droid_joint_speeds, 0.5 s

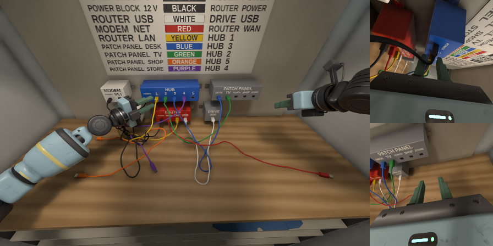R joints 148 70 -118 116 65 -51 52, 587 -351 222, 77 8 -64, 9 -100 -1, 34. L joints 76 43 -53 93 99 -9 56, 676 145 180, 71 -70 2, 1 4 100, 26. Torso joints 427. Base. Head 0 40. Camera 189 -1 475, 76 0 -65, 0 -100 0

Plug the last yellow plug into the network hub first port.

[-0.01, 0.00, 0.00, 0.00, 0.00, 0.01, 0.00, 0.69, 0.43, 0.23, -0.28, 0.30, -1.13, -0.62, 0.91, 1.00, 0.002, 0.000, 0.000, 0.000, 0.00, 0.00]
